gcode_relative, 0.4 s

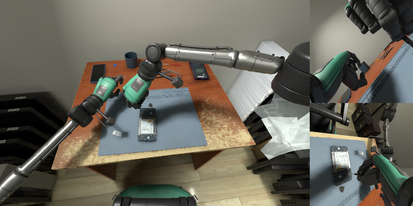R 457 64 841, 25 5 -97, -70 70 -15, 1, tips 13 35 124, 21 50 123, 4 52 123, -9 33 67, -19 34 62. L 574 161 824, 74 -24 -63, -53 37 -76, 11, tips 17 -29 106, 18 -65 108, 7 -44 74, -10 -40 66, -21 -39 60. Base. Head 0 44. Camera 148 0 1257, 60 0 -80, 0 -100 0

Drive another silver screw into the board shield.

T1 G91 G1 X0.4 Y0.9 Z0.2 A0.0 B0.0 C-10.0 S0.0
T2 G91 G1 X0.0 Y0.0 Z0.0 A0.0 B0.0 C0.0 S11.1
